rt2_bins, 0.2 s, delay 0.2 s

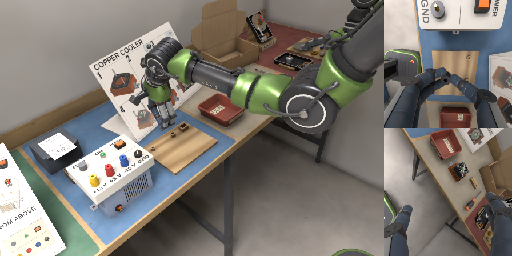R 491 -79 217, 57 15 -81, 80 -30 51, 126, tips 0 -75 146, 12 74 147, -12 74 147. L 625 422 155, -5 -1 -100, 99 9 -5, 6, tips 0 11 145, 12 -11 146, -12 -12 147. Base. Camera -30 727 703, 66 -41 -63, -57 -82 -7

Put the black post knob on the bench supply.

0 128 128 128 128 128 128 0 128 128 128 128 128 128 128 128 128 121 151 129 127 128 144 255 128 128 128 128 128 128 128 128 128 128 128 128
